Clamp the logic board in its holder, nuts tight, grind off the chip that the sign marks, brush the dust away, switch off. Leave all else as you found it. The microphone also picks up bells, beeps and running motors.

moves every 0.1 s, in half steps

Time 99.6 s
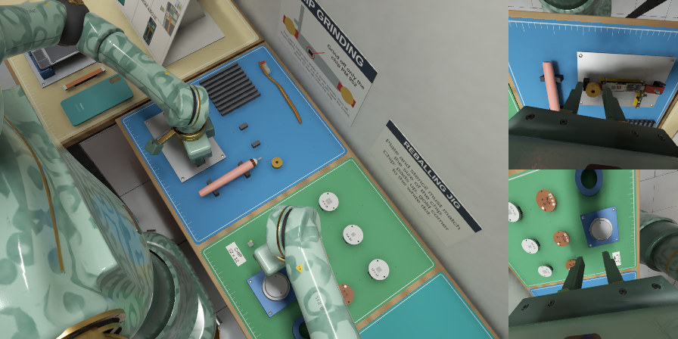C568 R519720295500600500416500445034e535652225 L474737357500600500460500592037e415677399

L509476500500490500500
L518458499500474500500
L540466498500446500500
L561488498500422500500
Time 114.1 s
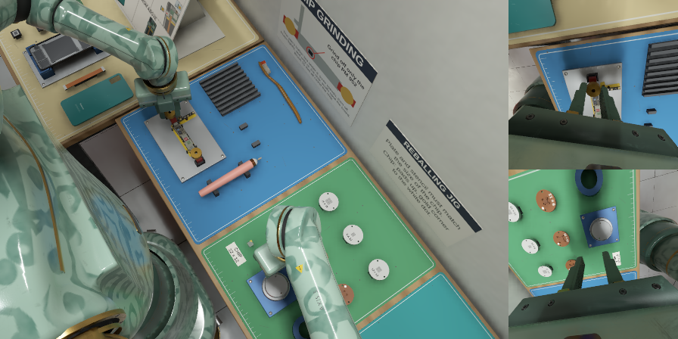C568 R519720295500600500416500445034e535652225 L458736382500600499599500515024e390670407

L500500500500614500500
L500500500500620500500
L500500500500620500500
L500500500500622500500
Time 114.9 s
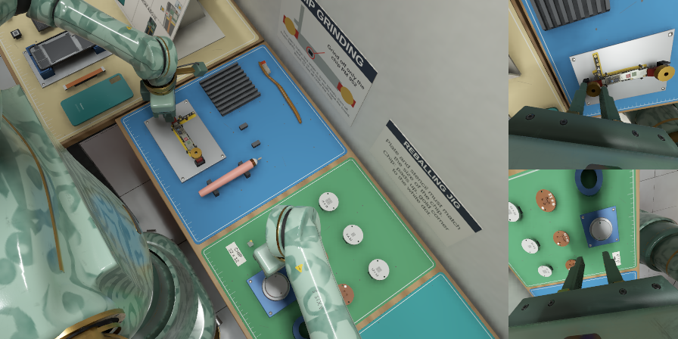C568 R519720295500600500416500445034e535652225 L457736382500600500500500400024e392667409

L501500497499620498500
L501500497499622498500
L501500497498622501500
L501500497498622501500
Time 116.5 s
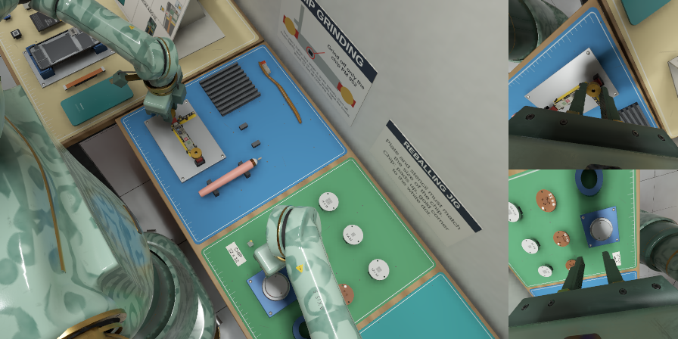C568 R519720295500600500416500445034e535652225 L458736382500600501534499594024e394663412

L497500499498584501500
L497500499498536501500
hold
hold
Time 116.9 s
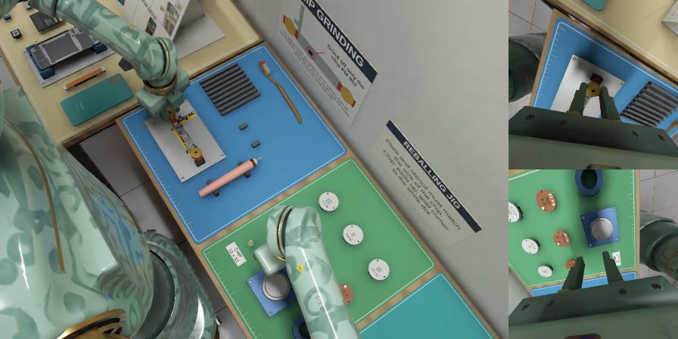C568 R519720295500600500416500445034e535652225 L458736382501600500566500575024e394663412

L497500499498500501510
L497500499500500500509
hold
hold
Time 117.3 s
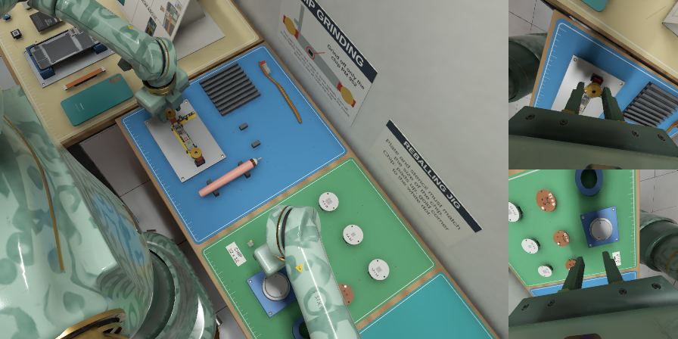C568 R519720295500600500416500445034e535652225 L458736382501600500566500575033e394663412

L500500500498482501500
L500498500500438500500
L500498500500398500500
L501498497501380502500
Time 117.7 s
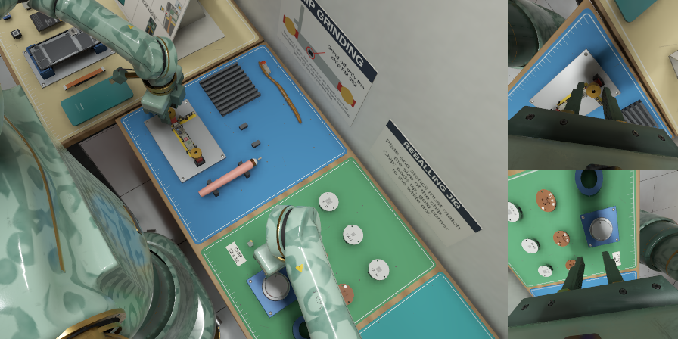C568 R519720295500600500416500445034e535652225 L458736382500600500521500598033e394663412

L500498500501378502500
L500498500502380499500
L500500500502380499500
L499500498500378500500
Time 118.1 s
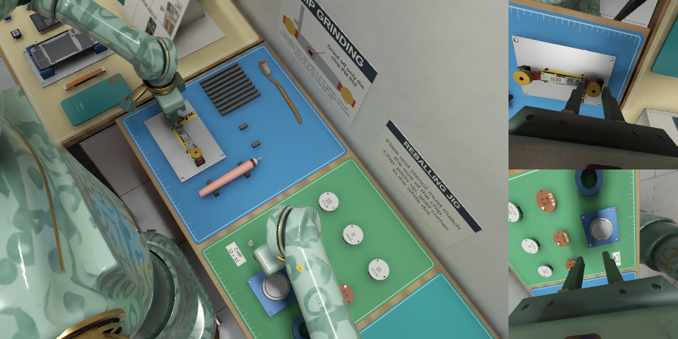C568 R519720295500600500416500445034e535652225 L458736382500600500439500579033e393664411

L499500498500378500500
L500498500501380502500
L500498500501380502500
L500500500500378500500
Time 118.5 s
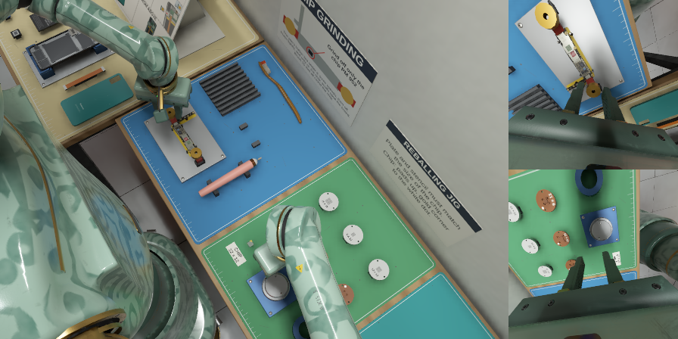C568 R519720295500600500416500445034e535652225 L458736382500600500400500504033e393665411

L500500500502378499500
L498500501503378501500
L499498498501378502500
L499500498500380500500
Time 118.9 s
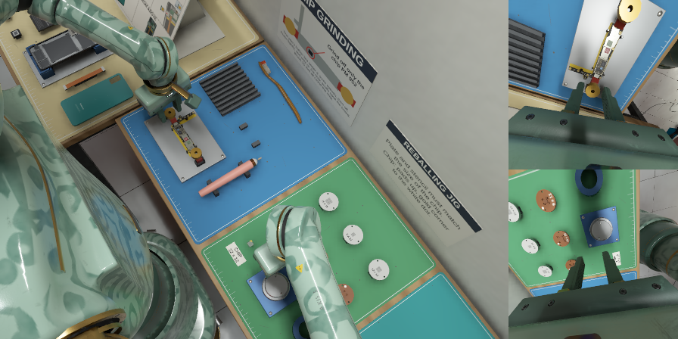C568 R519720295500600500416500445034e535652225 L458736382500600500433500425033e392666410

L500500500500380500500
L500500500500378500500
L500498500500378500500e493512492
L499500498502380499500
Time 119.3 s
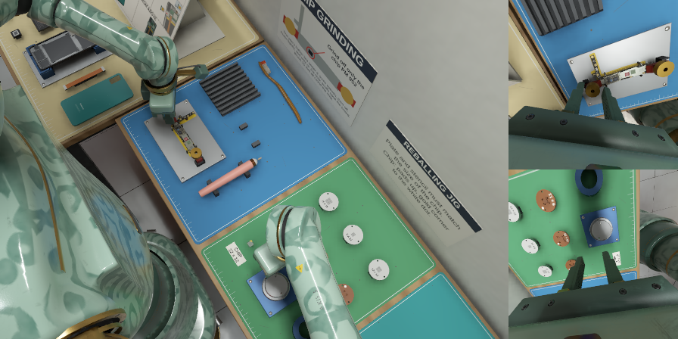C568 R519720295500600500416500445034e535652225 L458736382500600500515500401033e391668409

L499500498503380501500
L500498500500378500500
L500498500500378500500
L498500501500380500500
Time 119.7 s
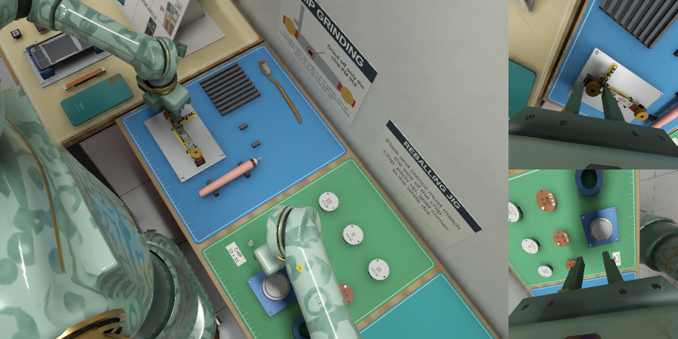C568 R519720295500600500416500445034e535652225 L458736382500600500585500448033e391669408

L500500500500380500500
L500500500500378500500
L499500498500396500500
L499498498500442500500
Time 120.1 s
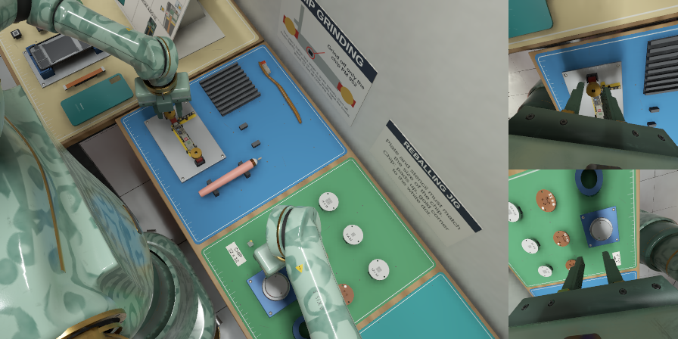C568 R519720295500600500416500445034e535652225 L458736382500600499597500522033e390670407

L500498500500482500467
hold
hold
hold
L498500501502518499500
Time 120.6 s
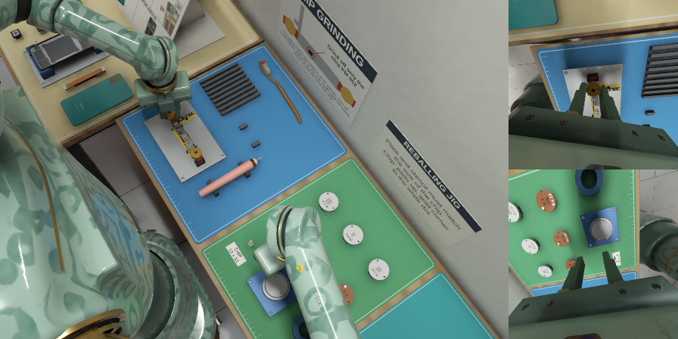C568 R519720295500600500416500445034e535652225 L458736382500600499597500525025e390670407

L498500501502562499500
L500500500500602500500
L500500500500620500500
L500500500500622500500
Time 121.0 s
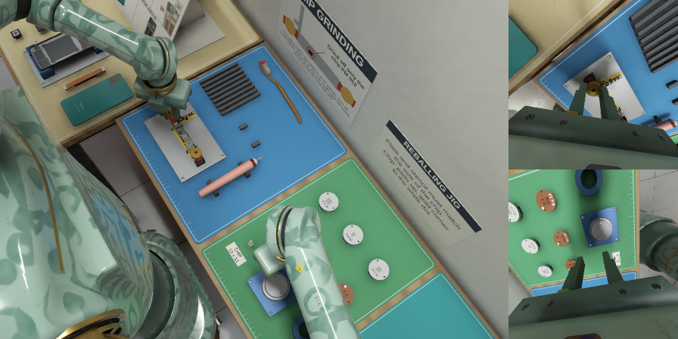C568 R519720295500600500416500445034e535652225 L458736382500600500593500464025e391669408

L500500500500620500500
L500500500498620501500
L502500499498622501500
L502500499500622500500
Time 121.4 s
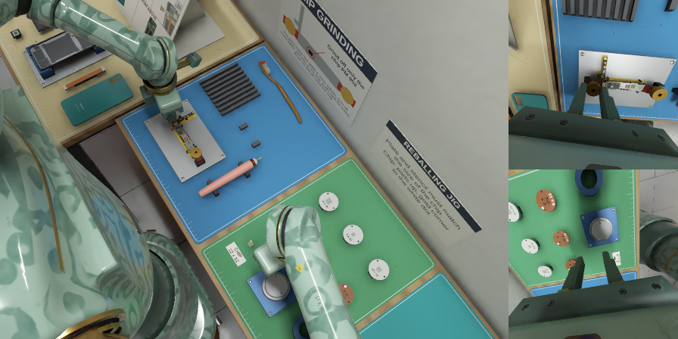C568 R519720295500600500416500445034e535653225 L457736382500600500533500405025e391668409

L502500499499620498500
L502500499499622498500
L503500496497622499500
L503500496498622501500
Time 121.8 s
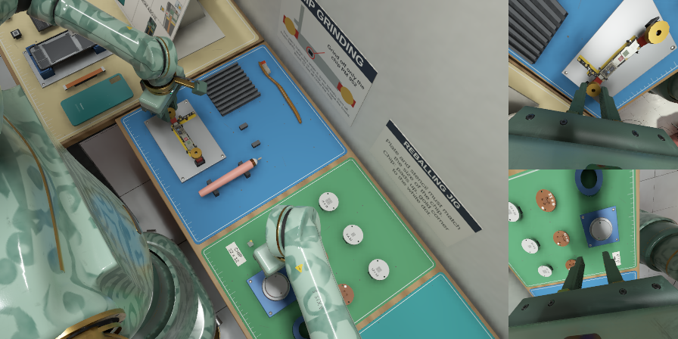C568 R519720295500600500416500445034e535652225 L457736383500600500448500414025e392666410

L503500496498620501500
L503500496497622499500
L500500496497622499500
L500500496497622499500
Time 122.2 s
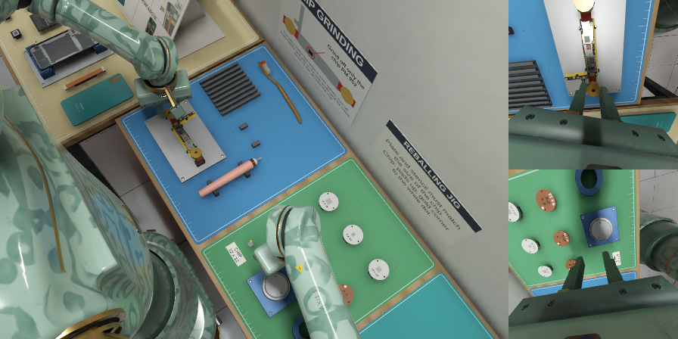C568 R519720295500600500416500445034e535653225 L458736383500600500401500485025e393665411

L500500496497622499500
L500500496498620501500
L500500496500620500500
L500500496498622501500
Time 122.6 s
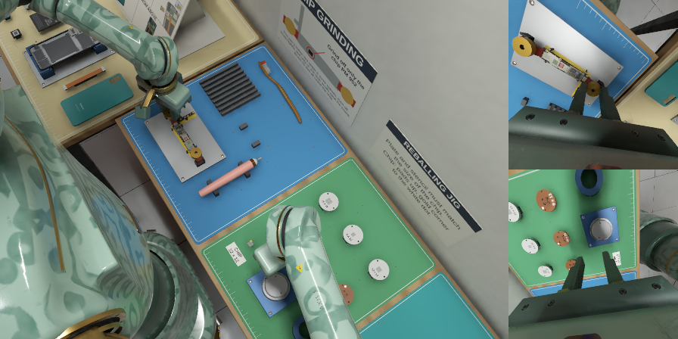C568 R519720295500600500416500445034e535652225 L458736383500600500425500566024e394664411

L498500497498622501500
L498500497497622499500
L498500497497622499500
L498500497498622501500
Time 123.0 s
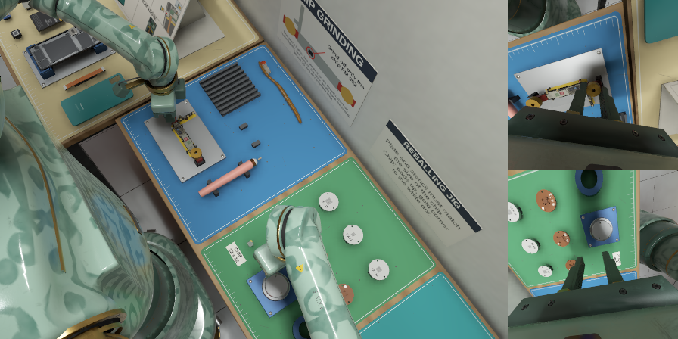C568 R519720295500600500416500445034e535652225 L458736382500600500503500600025e394663412

L496500497498620501500
L497500499498602501500
L497500499498558501500
L497500499500520500500
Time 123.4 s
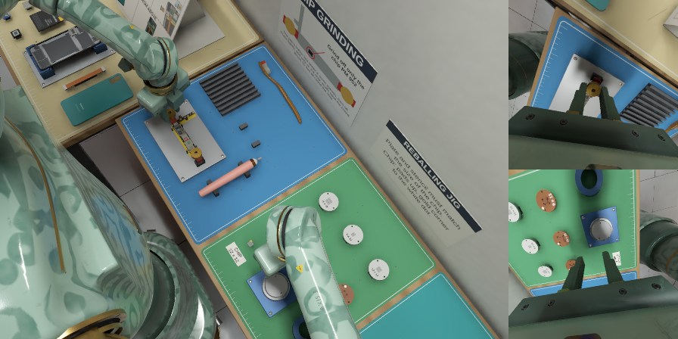C568 R519720295500600500416500445034e535652225 L458736382500600500565500576024e395662413

hold
hold
L497500499500500500510
L497500499500500500509
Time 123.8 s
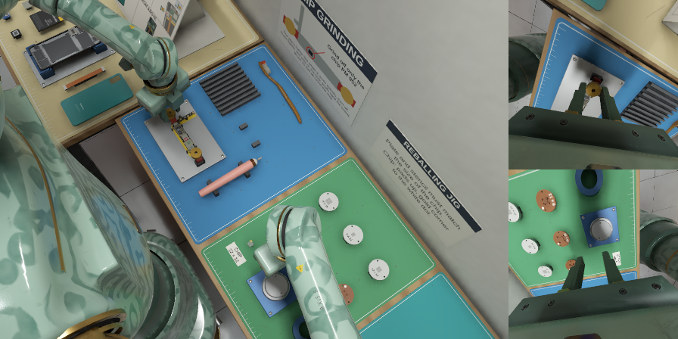C568 R519720295500600500416500445034e535652225 L458736382500600500566500575035e395662413

hold
hold
L502498499500482500500
L500498500500436500500
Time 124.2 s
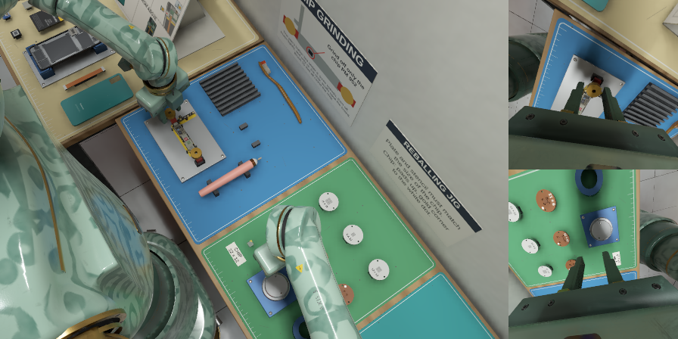C568 R519720295500600500416500445034e535652225 L458736382500600500563500578034e394662413

L500500500500398500500
L500500500500382500500e493512492
L500500500500378500500
L499500498501378502500
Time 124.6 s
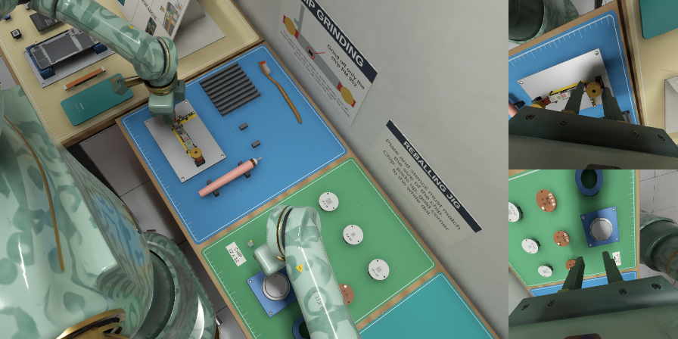C568 R519720295500600500416500445034e535652225 L458736382500600499489501599033e393664411

L500498500503378501500
L500498500503380501500
L500500500500380500500
L500500500500380500500
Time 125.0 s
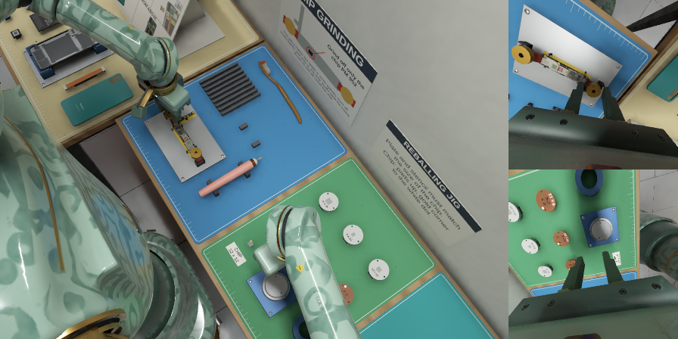C568 R519720295500600500416500445034e535652225 L458736382500600500417500555033e393665411

L500500500500378500500
L499500498503378501500
L499498498503378501500
L500498500500380500500
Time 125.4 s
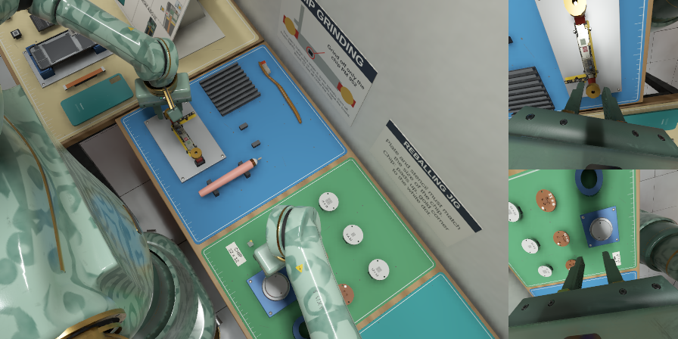C568 R519720295500600500416500445034e535652225 L458736382500600500404500471033e393666410

L498500501500380500500
L498500501500378500500
L500498500500378500500
L500498500500378500500
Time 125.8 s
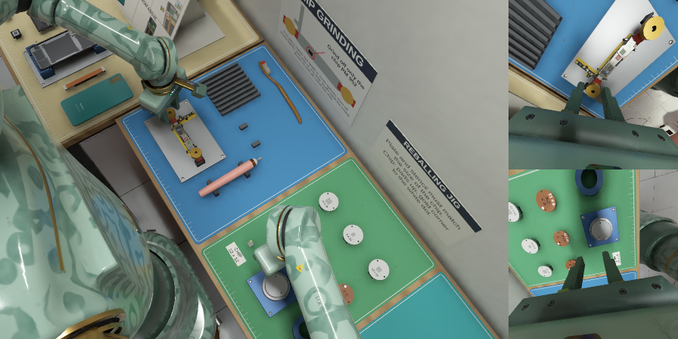C568 R519720295500600500416500445034e535652225 L458736382500600500461500408033e392667409

L499500498501380502500
L499500498501380502500
L500500500502378499500
L500500500502378499500
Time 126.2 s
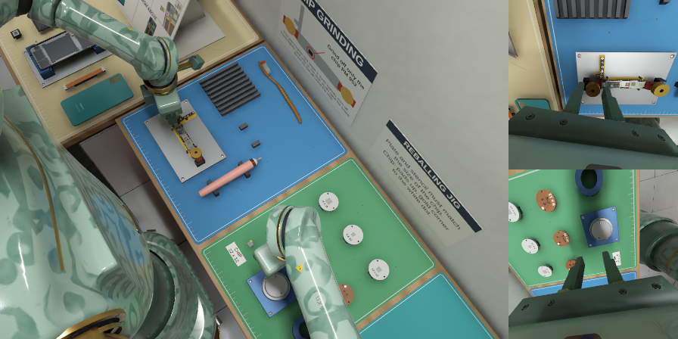C568 R519720295500600500416500445034e535652225 L458736382500600500545500411033e391668409

L499500498500380500500
L499498498500380500500e495512491
L500498500500378500500
L500500500500378500500
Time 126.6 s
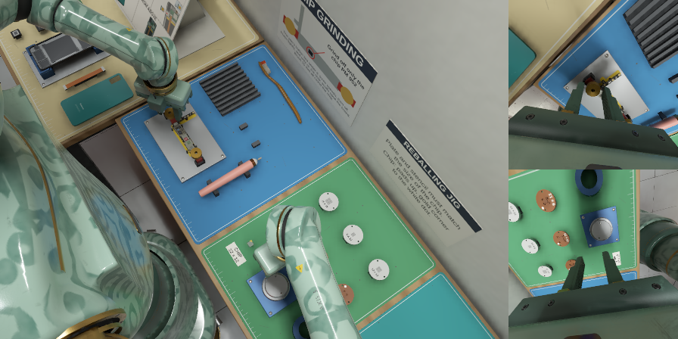C568 R519720295500600500416500445034e535652225 L458736382500600500597500478033e390670407

L500500500500396500500
L500500500500442500500
L499500498500482500467
hold
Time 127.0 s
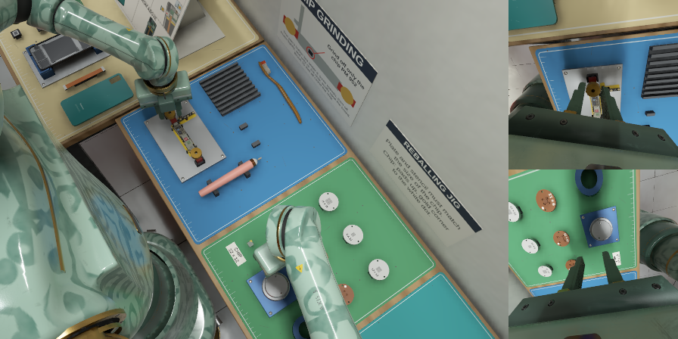C568 R519720295500600500416500445034e535652225 L458736382500600499597500525025e390671407

hold
hold
L500498500502518499500
L500498500500562500500
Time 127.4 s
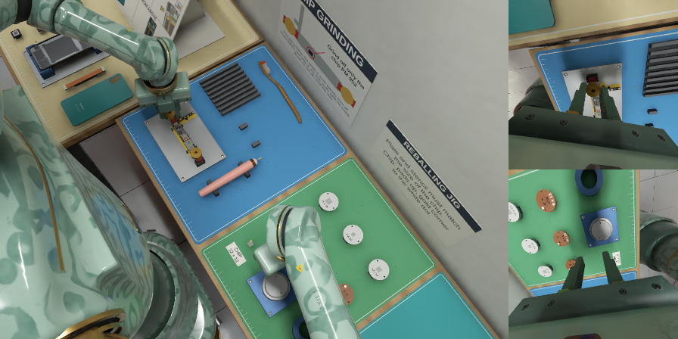C568 R519720295500600500416500445034e535652225 L458736382500600500599500515025e390671407

L500498500500602500500
L500498500500620500500
L500498500500622500500
L502498499500620500500
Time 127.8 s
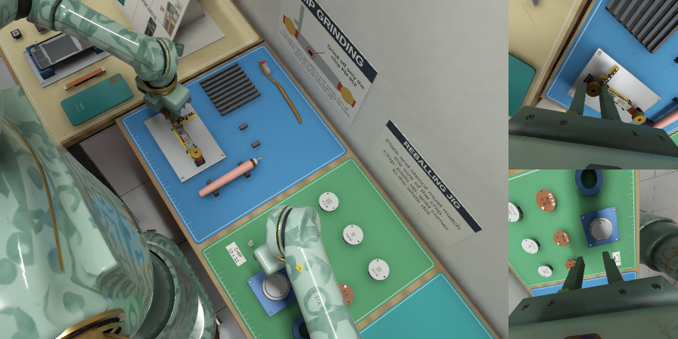C568 R519720295500600500416500445034e535652225 L458736382500600500577500436025e391669408

L502498499498620501500
L502498499498622501500
L502498499497622499500
L502498499499622498500
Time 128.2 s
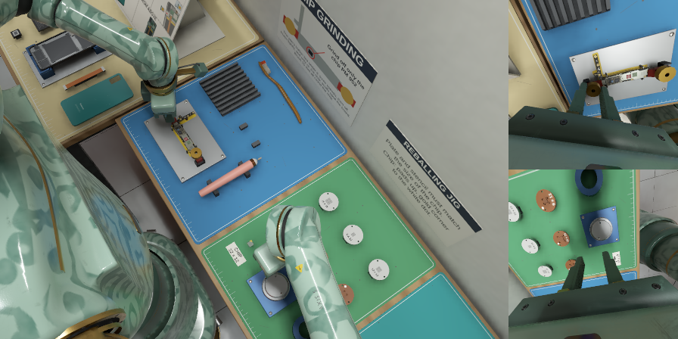C568 R519720295500600500416500445034e535652225 L458736382500600500500500400025e392668409

L502498499499622498500
L501500497499622498500
L501500497498620501500
L501500497498620501500
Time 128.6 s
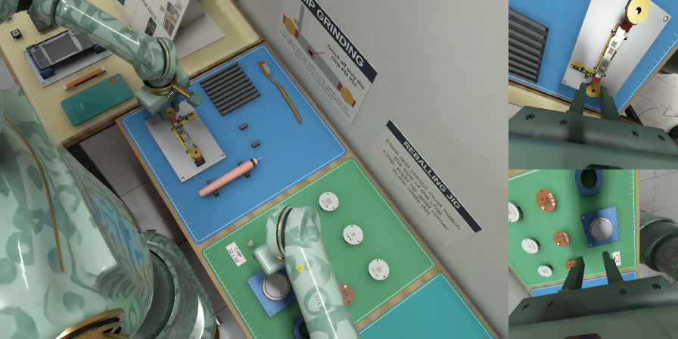C568 R519720295500600500416500445034e535652225 L458736382500600500424500435025e392666410

L501500497498622501500
L501500497497622499500
L501500497497622499500
L501500497498620501500
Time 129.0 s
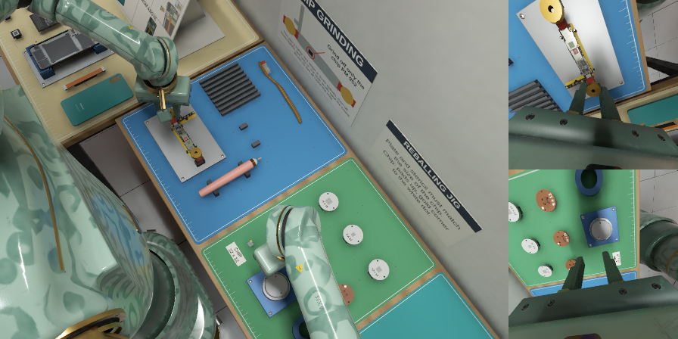C568 R519720295500600500416500445034e535652225 L458736383500600500402500518025e393665411

L500500496500620500500
L500500496500622500500
L500500496498622501500
L498500497498622501500
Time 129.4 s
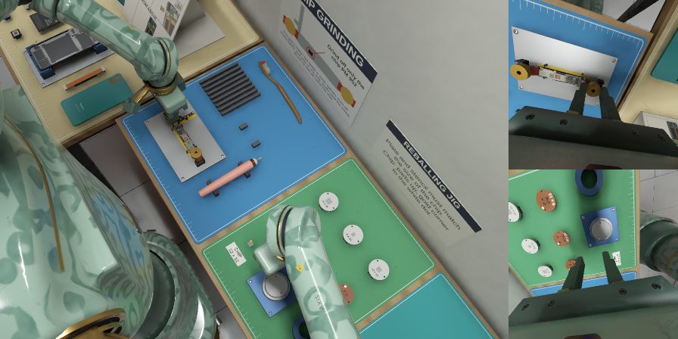C568 R519720295500600500416500445034e535652225 L458737382500600500450500587025e394664411

L498500497498622501500
L499500498497622499500
L499500498497622499500
L499498498498620501500
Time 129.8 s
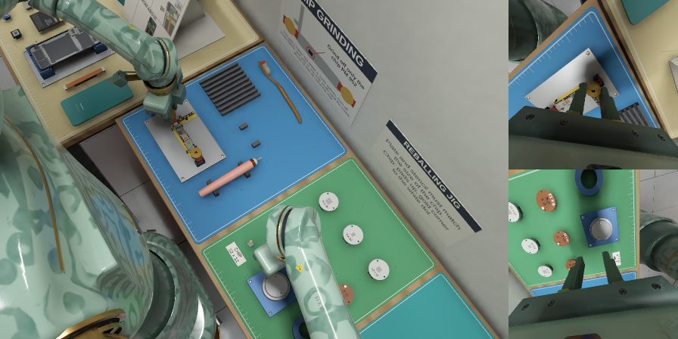C568 R519720295500600500416500445034e535652225 L458737382501600500535500594025e394663412

L499498498498602501500
L499498498498558501500
L499498498500520500500
hold
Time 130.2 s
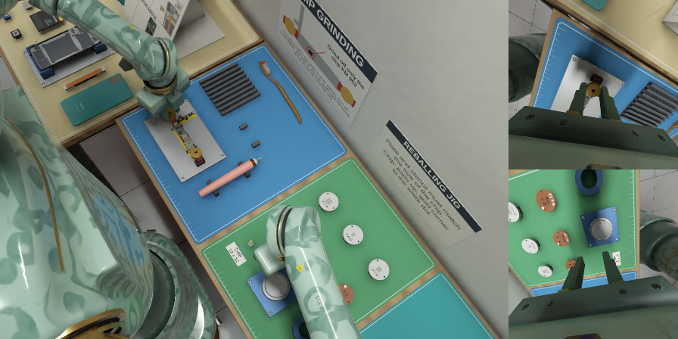C568 R519720295500600500416500445034e535652225 L458737382500600500566500575025e395662412

hold
L499498498500500500510
L499498498500500500508
hold
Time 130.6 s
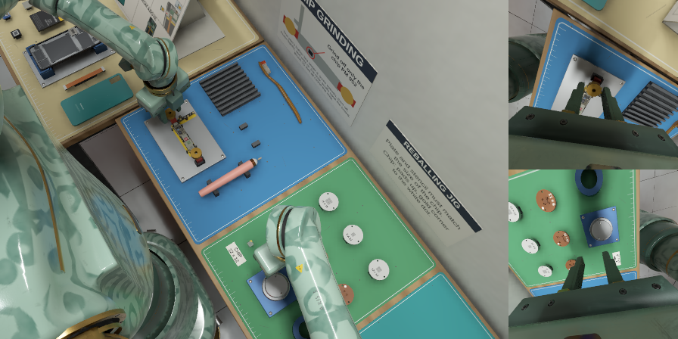C568 R519720295500600500416500445034e535652225 L458736382500600500567500575033e395662412

hold
L500500500500482500500
L500500500500436500500
L500500500500398500500
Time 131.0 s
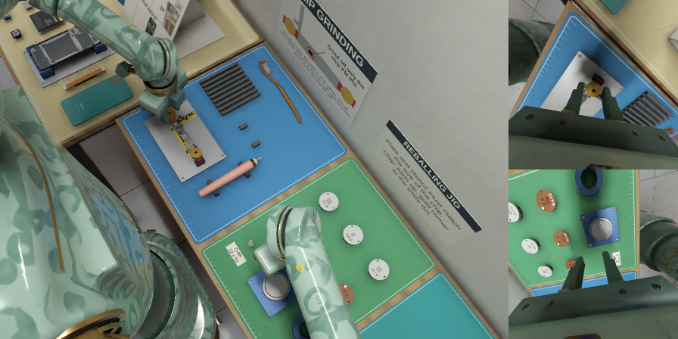C568 R519720295500600500416500445034e535652225 L458737382500600500542500591033e395662412

L500500500500382500500e494512494
L500500500500378500500
L497500499500378500500
L500498500503380501500
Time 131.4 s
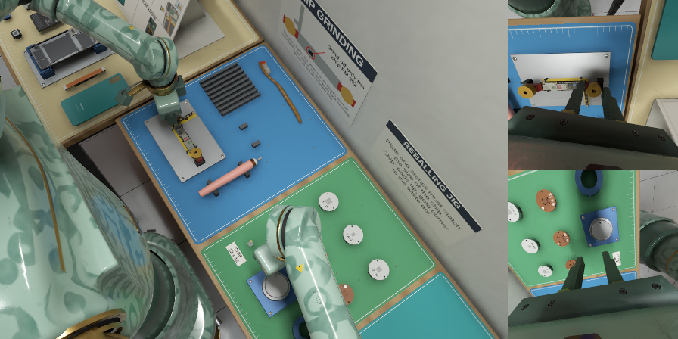C568 R519720295500600500416500445034e535653225 L458737382500600500458500591033e393664411

L500498500501378502500
L500500500500378500500
L498500501502378499500
L500500500503380501500
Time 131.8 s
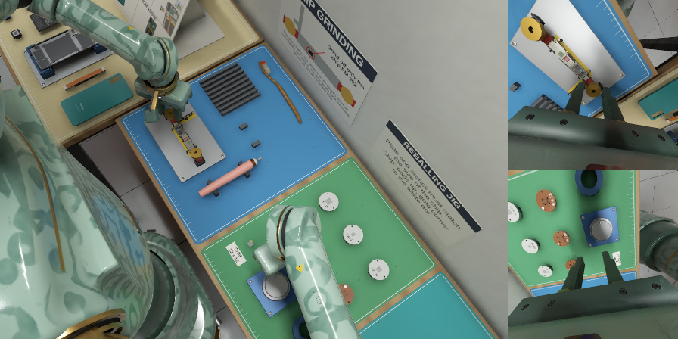C568 R519720295500600500416500445034e535653225 L458737382500600500403500525033e393665411

L499498498501380502500
L499500498500378500500
L500500500500378500500
L500498500500378500500
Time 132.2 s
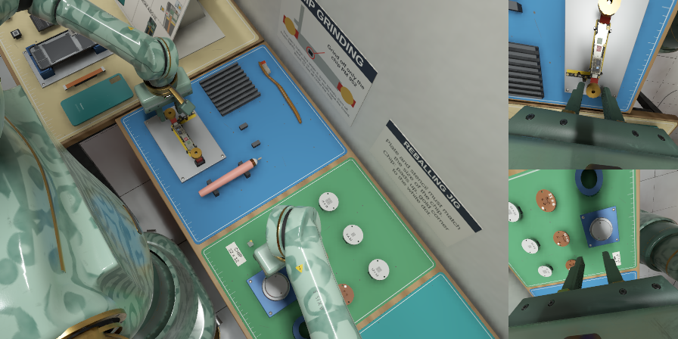C568 R519720295500600500416500445034e535653225 L458737382500600500419500442033e393666410

L500498500500378500500
L497500499503378501500
L500500500503380501500
L500500500500380500500
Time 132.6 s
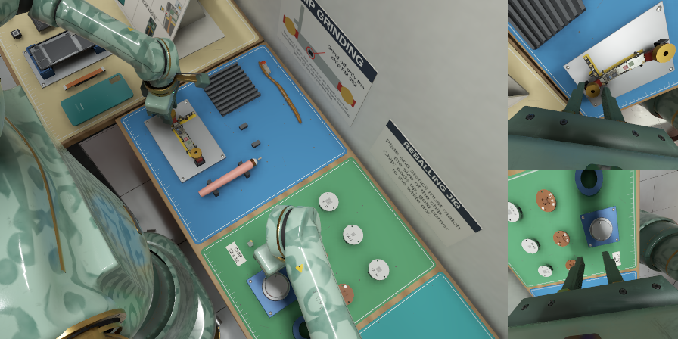C568 R519720295500600500416500445034e535653225 L458736382500600500492500400033e392667409

L500500500500378500500e493510492
L499500498500378500500
L499498498500380500500
L500498500500380500500
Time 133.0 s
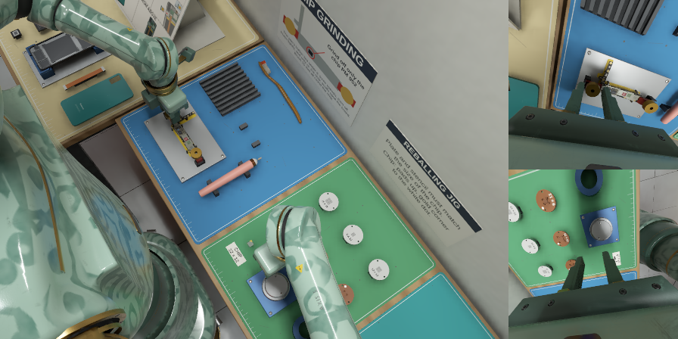C568 R519720295500600500416500445034e535652225 L458736382500600500572500430033e391669408

L500500500502378499500
L500500500502378499500
L499498498500378500500
L500498500500398500500
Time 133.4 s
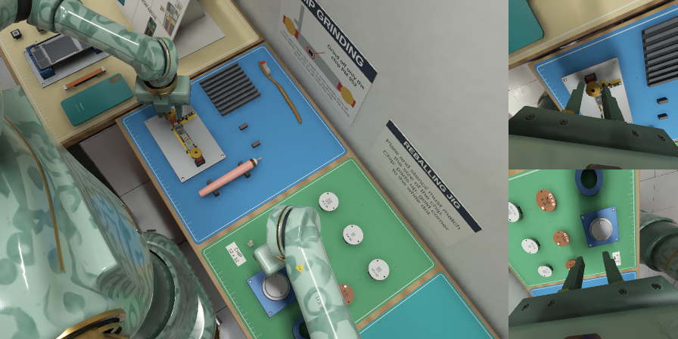C568 R519720295500600500416500445034e535652225 L458736382500600500600500510033e390670407

L500500500500442500500
L500500500500480500467
hold
hold
hold
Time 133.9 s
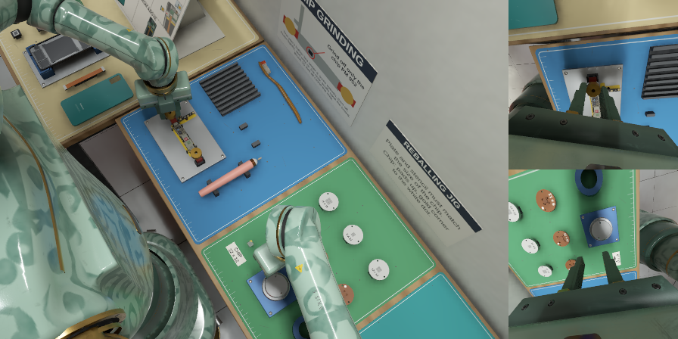C568 R519720295500600500416500445034e535652225 L458737382500600500597500526025e390671407

L500498500500520500500
L500500500500564500500
L500500500500602500500
L500500500500618500500
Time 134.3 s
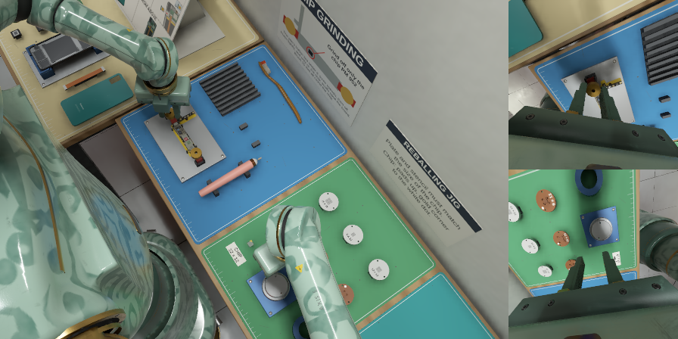C568 R519720295500600500416500445034e535652225 L458737382500600500599500486025e391670407

L500500500500622500500
L502500499500622500500
L502500499498622501500
L502500499498622501500
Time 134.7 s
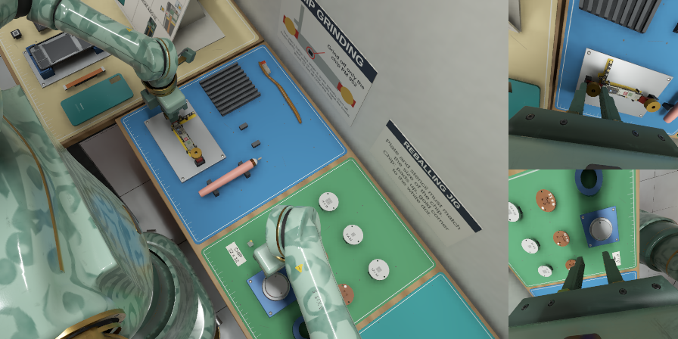C568 R518720295500600500416500445034e535652225 L458737382500600500552500415025e391668408

L502500499497620499500
L502500499499620498500
L502498499499622498500
L502498499497622499500
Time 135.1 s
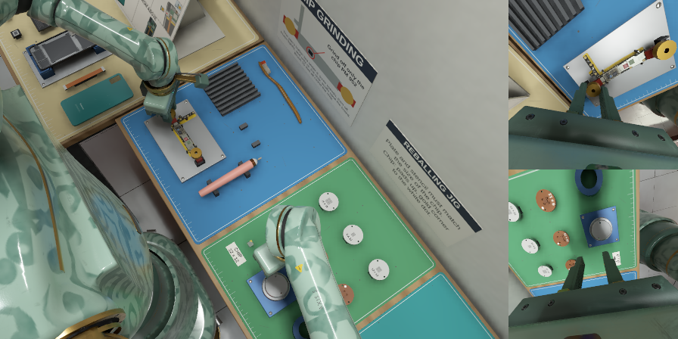C568 R519720295500600500416500445034e535652225 L458737382500600500468500405025e392667409

L503498496498622501500
L503500496500622500500
L503500496497622499500
L501500497497620499500
